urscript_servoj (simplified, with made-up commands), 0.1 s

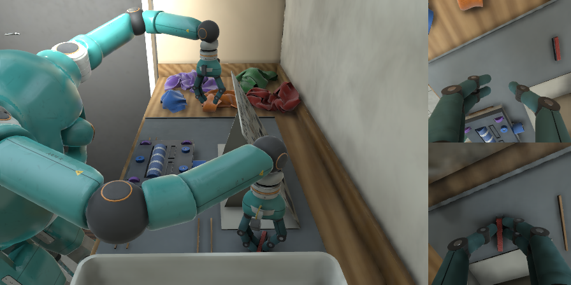R joints 93 56 -62 75 83 -91 -122, 605 -237 26, -1 -1 -100, -95 32 0, 8, tips 0 -13 145, 12 12 146, -12 12 147. L joints 108 91 -78 102 -77 87 8, 496 360 134, 0 -1 -100, 89 -45 1, 30, tips 0 24 145, 12 -23 146, -12 -22 146. Torso joints 401. Base. Camera 490 -807 606, 2 87 -49, 100 -2 0
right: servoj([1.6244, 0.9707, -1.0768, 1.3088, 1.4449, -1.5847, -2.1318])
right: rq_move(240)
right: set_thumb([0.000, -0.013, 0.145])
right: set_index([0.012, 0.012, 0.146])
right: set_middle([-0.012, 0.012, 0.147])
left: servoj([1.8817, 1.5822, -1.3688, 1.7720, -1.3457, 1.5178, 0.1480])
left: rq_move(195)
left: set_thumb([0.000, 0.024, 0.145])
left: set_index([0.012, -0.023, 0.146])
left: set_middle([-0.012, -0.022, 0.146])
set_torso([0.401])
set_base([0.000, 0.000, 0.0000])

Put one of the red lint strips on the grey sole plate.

right: servoj([1.6224, 0.9686, -1.0803, 1.3064, 1.4379, -1.5800, -2.1293])
right: rq_move(255)
right: set_thumb([0.000, -0.001, 0.140])
right: set_index([0.012, 0.003, 0.143])
right: set_middle([-0.012, 0.000, 0.142])
left: servoj([1.8826, 1.5809, -1.3687, 1.7704, -1.3457, 1.5188, 0.1480])
left: set_thumb([0.000, 0.023, 0.145])
set_base([0.000, 0.000, 0.0001])
